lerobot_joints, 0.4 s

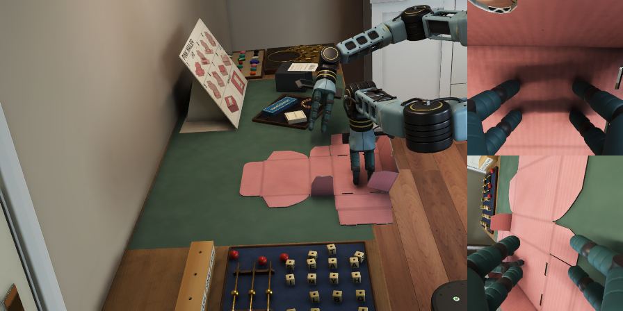R joints 77 64 -89 88 138 -51 88, 542 -194 877, 21 79 -57, 14 -60 -79, 49, tips 18 -33 131, 19 33 131, -19 33 131, -19 -33 131. L joints 88 19 -97 94 87 -82 -15, 442 13 817, 1 1 -100, 2 100 1, 52, tips 19 35 131, 19 -33 130, -19 -33 130, -19 35 131. Torso joints 606. Base. Camera 585 1425 1640, 12 -88 -46, -99 -7 -11
{"right_j1.pos": 77.3, "right_j2.pos": 63.7, "right_j3.pos": -89.3, "right_j4.pos": 88.4, "right_j5.pos": 138.5, "right_j6.pos": -51.2, "right_j7.pos": 88.2, "right_grip.pos": 44, "right_thumb_x.pos": 18.5, "right_thumb_y.pos": -32.7, "right_thumb_z.pos": 130.9, "right_index_x.pos": 18.6, "right_index_y.pos": 33.0, "right_index_z.pos": 131.3, "right_middle_x.pos": -18.6, "right_middle_y.pos": 33.2, "right_middle_z.pos": 130.7, "right_ring_x.pos": -18.6, "right_ring_y.pos": -32.8, "right_ring_z.pos": 130.9, "left_j1.pos": 87.8, "left_j2.pos": 18.5, "left_j3.pos": -97.3, "left_j4.pos": 93.9, "left_j5.pos": 86.8, "left_j6.pos": -82.5, "left_j7.pos": -15.4, "left_grip.pos": 46, "left_thumb_x.pos": 18.5, "left_thumb_y.pos": 34.8, "left_thumb_z.pos": 130.9, "left_index_x.pos": 18.6, "left_index_y.pos": -33.2, "left_index_z.pos": 130.2, "left_middle_x.pos": -18.6, "left_middle_y.pos": -33.3, "left_middle_z.pos": 130.4, "left_ring_x.pos": -18.6, "left_ring_y.pos": 34.8, "left_ring_z.pos": 131.1, "t1.pos": 605.8, "forward.pos": 0.0, "left.pos": 0.0, "turn_left.pos": 0.0}

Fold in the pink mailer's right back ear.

{"right_j1.pos": 72.4, "right_j2.pos": 62.0, "right_j3.pos": -88.5, "right_j4.pos": 83.8, "right_j5.pos": 144.4, "right_j6.pos": -48.8, "right_j7.pos": 90.5, "right_grip.pos": 44, "right_thumb_x.pos": 18.5, "right_thumb_y.pos": -32.9, "right_thumb_z.pos": 130.9, "right_index_x.pos": 18.6, "right_index_y.pos": 33.2, "right_index_z.pos": 130.9, "right_middle_x.pos": -18.6, "right_middle_y.pos": 33.5, "right_middle_z.pos": 130.7, "right_ring_x.pos": -18.6, "right_ring_y.pos": -33.1, "right_ring_z.pos": 131.0, "left_j1.pos": 87.2, "left_j2.pos": 17.9, "left_j3.pos": -98.2, "left_j4.pos": 93.1, "left_j5.pos": 86.4, "left_j6.pos": -82.2, "left_j7.pos": -15.5, "left_grip.pos": 52, "left_thumb_x.pos": 18.5, "left_thumb_y.pos": 35.8, "left_thumb_z.pos": 130.9, "left_index_x.pos": 18.6, "left_index_y.pos": -38.2, "left_index_z.pos": 132.3, "left_middle_x.pos": -18.6, "left_middle_y.pos": -38.4, "left_middle_z.pos": 131.5, "left_ring_x.pos": -18.6, "left_ring_y.pos": 35.2, "left_ring_z.pos": 131.3, "t1.pos": 604.9, "forward.pos": -0.1, "left.pos": 0.0, "turn_left.pos": 0.0}
